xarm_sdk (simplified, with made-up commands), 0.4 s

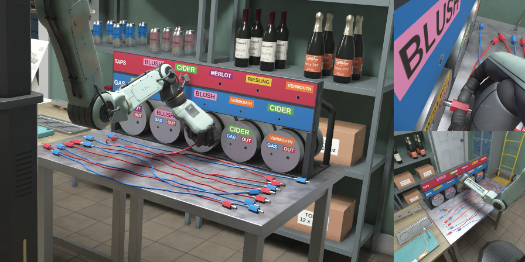R 668 -65 45, 41 10 -90, -6 -99 -14, 3, tips 22 40 127, 25 69 129, 8 55 76, -14 52 67. Base. Camera -859 -987 558, 82 51 -25, 54 -84 7
arm.set_servo_cartesian([667.5, -64.8, 45.0, -171.2, -23.8, -7.2])
arm.set_gripper_position(21)
arm.move_thumb(22.4, 39.9, 127.4)
arm.move_index(24.5, 69.1, 129.1)
arm.move_middle(8.0, 54.6, 75.6)
arm.move_ring(-13.8, 52.0, 66.9)
base.move(0.0, 0.0, 0.0)

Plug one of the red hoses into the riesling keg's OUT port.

arm.set_servo_cartesian([670.2, -65.0, 45.8, -171.4, -23.3, -5.3])
arm.set_gripper_position(0)
arm.move_thumb(24.8, 54.7, 119.8)
arm.move_index(26.6, 57.4, 123.8)
arm.move_middle(8.1, 54.2, 75.9)
base.move(0.1, 0.0, 0.0)
